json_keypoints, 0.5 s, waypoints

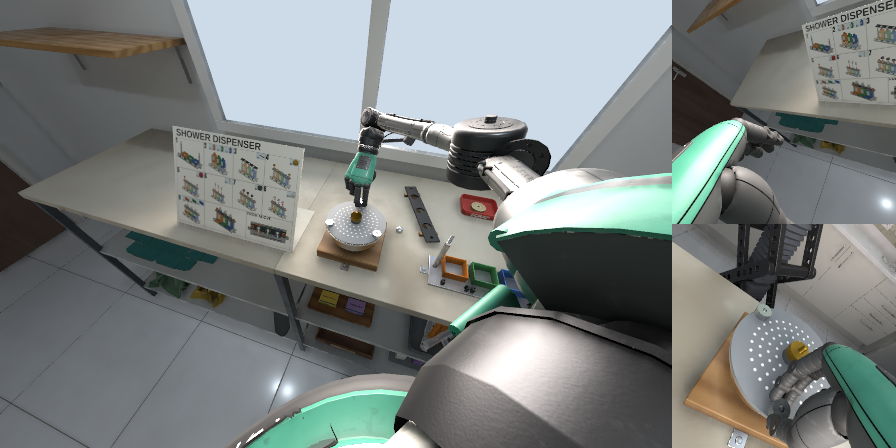R 479 -396 109, 0 -3 -100, -59 80 -2, 12, tips 15 33 124, 24 59 125, 6 62 126, -10 40 59, -21 40 53. L 380 197 391, 0 0 -100, -100 0 0, 96, tips 15 12 123, 21 -106 124, 4 -106 125, -13 -107 122, -28 -104 102. Base. Head -32 45. Camera 82 -43 553, 58 -37 -73, -53 -85 2
{"right": {"points": [479.4, -392.9, 229.3, 488.9, -409.2, 109.7, 469.8, -383.2, 109.0], "thumb": [15.5, 33.3, 124.2], "index": [24.1, 58.7, 125.3], "middle": [6.4, 62.4, 125.9], "ring": [-9.6, 39.7, 58.8], "little": [-21.1, 39.6, 53.2]}, "left": {"points": [380.3, 196.7, 511.2, 322.3, 196.6, 391.2, 438.3, 196.6, 391.3], "thumb": [15.1, 12.0, 123.1], "index": [21.1, -105.7, 124.2], "middle": [4.0, -106.2, 125.3], "ring": [-12.5, -106.9, 121.6], "little": [-28.1, -104.4, 102.2]}, "base": [0.0, 0.0, 0.000], "head": [-0.557, 0.785]}

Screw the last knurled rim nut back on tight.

{"right": {"points": [479.5, -395.4, 227.7, 474.0, -405.7, 107.8, 482.8, -387.7, 107.5], "thumb": [16.3, 53.9, 117.2], "index": [22.1, 48.7, 121.3], "middle": [5.4, 50.4, 119.9], "ring": [-10.6, 41.5, 56.8], "little": [-21.1, 40.4, 52.0]}, "left": {"points": [380.4, 196.4, 511.1, 322.4, 196.3, 391.1, 438.4, 196.4, 391.1]}, "base": [0.1, 0.0, 0.000]}
